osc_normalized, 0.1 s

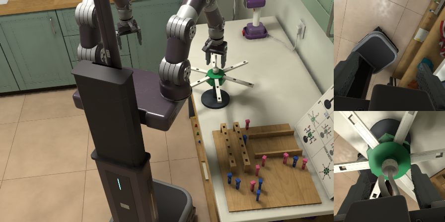R 439 -232 234, 0 0 -100, -7 -100 0, 66. L 413 220 273, 0 0 -100, 64 -77 0, 94. Base. Camera -1031 -707 1363, 65 34 -68, 40 -91 -7

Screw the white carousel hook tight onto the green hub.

[0.000, 0.000, 0.000, 0.001, 0.000, 0.109, 0.45, 0.000, 0.000, 0.000, 0.000, 0.000, 0.000, -1.00, 0.000, 0.000, 0.000]
